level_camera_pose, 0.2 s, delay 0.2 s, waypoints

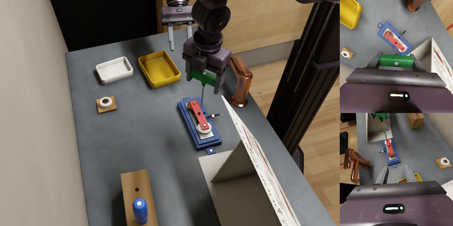R 24 606 758, 6 66 -75, -100 0 -9, 45. L 80 580 572, -1 100 0, 82 0 -57, 76. Base. Camera 774, -1 78 63, 100 2 0
R506651439506566425400500491045 L520645393499600500582500443076 B500500500

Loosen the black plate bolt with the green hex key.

R506652439506566425400500491045 L521647393499600500581500442066
